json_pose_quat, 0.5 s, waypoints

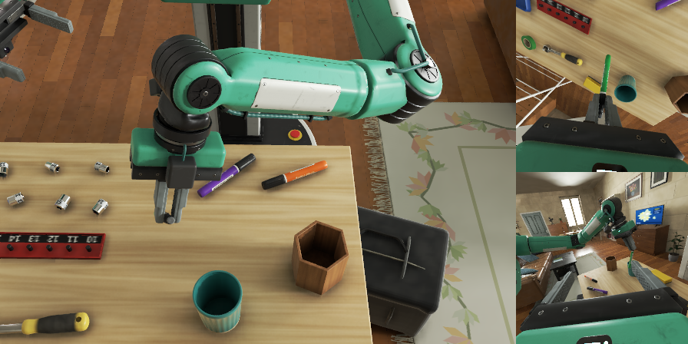R 445 -228 301, 36 93 -7, 93 -36 1, 110. L 685 -8 231, 32 -21 -92, -21 93 -28, 11. Camera 1041 130 832, -58 -2 -81, -4 100 0
{"right": {"position": [0.445, -0.228, 0.301], "rotation": [0.384, -0.600, -0.417, -0.564], "gripper": 0.110}, "left": {"position": [0.685, -0.008, 0.231], "rotation": [0.147, -0.129, 0.972, -0.126], "gripper": 0.011}}

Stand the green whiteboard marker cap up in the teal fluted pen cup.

{"right": {"rotation": [0.384, -0.600, -0.418, -0.564]}, "left": {"position": [0.720, 0.043, 0.241], "rotation": [0.350, 0.072, 0.930, -0.092], "gripper": 0.000}}
